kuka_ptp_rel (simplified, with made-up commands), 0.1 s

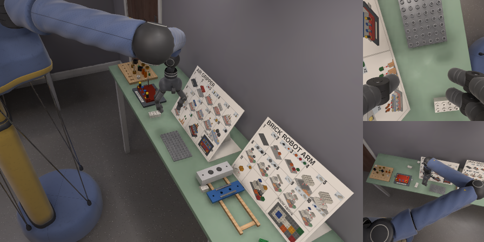R joints 95 74 -118 116 -71 -8 -15, 547 -526 136, -4 -2 -100, -82 57 2, 66, tips 0 -45 176, 15 43 178, -15 43 178. Torso joints 912. Base. Camera -207 -1364 1004, 54 54 -65, 73 -69 4

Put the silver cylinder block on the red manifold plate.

PTP_REL {A1 0.59, A2 2.35, A3 -0.61, A4 -1.51, A5 0.35, A6 0.07, A7 1.75}
